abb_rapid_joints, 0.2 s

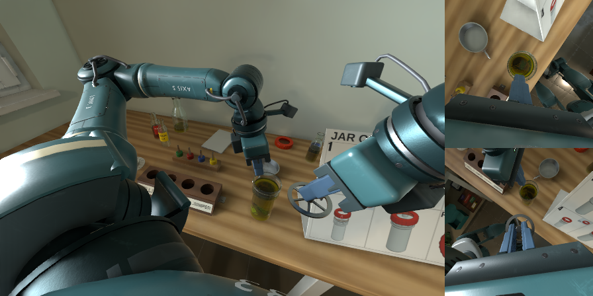R joints 90 6 -59 116 -90 97 30, 293 91 283, 9 41 -91, 98 -20 0, 13. L joints 117 71 -103 135 -81 79 22, 351 223 185, 19 -17 -97, -66 -75 1, 0. Torso joints 343. Base. Head 48 38. Camera 87 64 484, 53 59 -62, 74 -67 0
T_ROB_R: MoveAbsJ [89.9,6.1,-59.2,115.5,-89.7,96.5,30.5], vmax, fine, tool0;
T_ROB_R: g_MoveTo 12.7;
T_ROB_L: MoveAbsJ [116.8,71.4,-103.4,134.8,-80.8,78.6,21.9], vmax, fine, tool0;
T_ROB_L: g_MoveTo 0.0;
Set_torso [343.5];
Set_base [0.0,0.0,0.0];
Set_head [48.0,38.1];

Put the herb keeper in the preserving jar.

T_ROB_R: MoveAbsJ [88.8,4.4,-62.4,113.2,-93.6,94.6,30.9], vmax, fine, tool0;
T_ROB_R: g_MoveTo 8.4;
T_ROB_L: MoveAbsJ [117.6,73.4,-102.1,131.6,-81.2,78.8,21.7], vmax, fine, tool0;
T_ROB_L: g_MoveTo 0.3;
Set_base [0.1,-0.2,0.0];
